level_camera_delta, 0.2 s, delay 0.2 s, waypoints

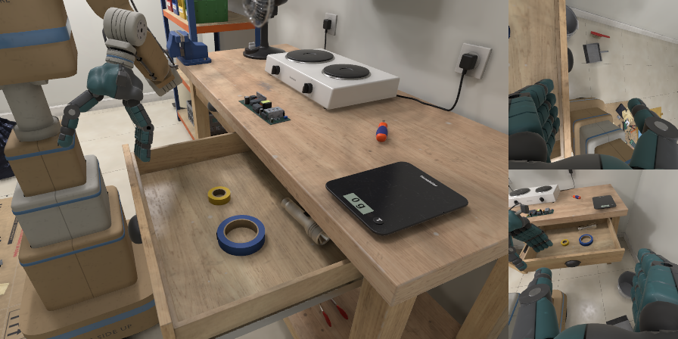R -423 231 368, 77 57 30, 31 9 -95, 156, tips 0 -96 181, 43 93 184, 14 93 184, -14 93 184, -43 93 184. L -348 360 687, -22 87 -43, -85 -39 -35, 140, tips 0 82 181, 43 -84 183, 14 -84 183, -14 -84 183, -43 -84 183. Camera 564, -1 54 84, 100 1 0

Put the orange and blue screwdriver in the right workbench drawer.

R504500501500500500500 L600470520508509477496t500498499i500505500m500505500r500505500l500491500
